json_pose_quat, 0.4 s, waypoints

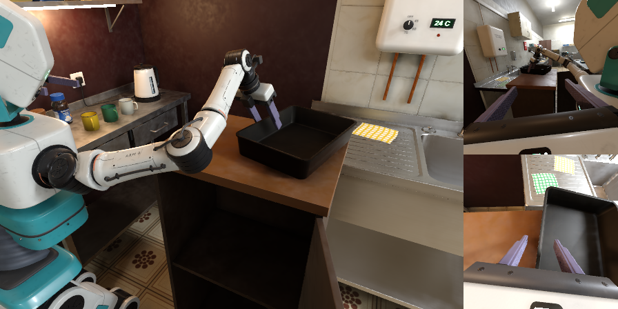R 542 -569 1152, 50 -21 -84, -26 -96 9, 70. L 277 77 1258, 22 -97 -7, -97 -22 9, 128. Camera -307 -852 1530, 78 38 -49, 44 -90 0
{"right": {"position": [0.542, -0.569, 1.152], "rotation": [0.078, 0.953, -0.114, 0.271], "gripper": 0.070}, "left": {"position": [0.277, 0.077, 1.258], "rotation": [0.450, 0.590, -0.432, 0.513], "gripper": 0.128}}

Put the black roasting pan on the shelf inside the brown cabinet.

{"right": {"position": [0.554, -0.574, 1.132], "rotation": [0.077, 0.952, -0.114, 0.273]}}
